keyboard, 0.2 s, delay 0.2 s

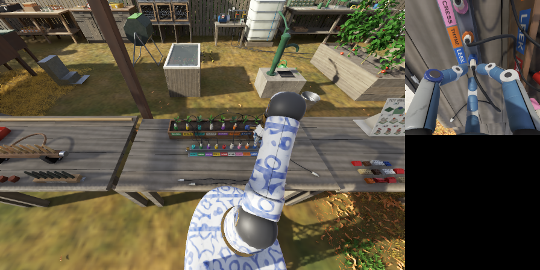R 359 713 524, 0 100 1, 66 -1 75, 18, tips 0 -17 147, 15 9 147, -14 9 147. Base. Head 0 51. Camera 825, 0 78 63, 100 0 0

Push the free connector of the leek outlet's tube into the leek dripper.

> d32 r20 s15 k4 q11 x1
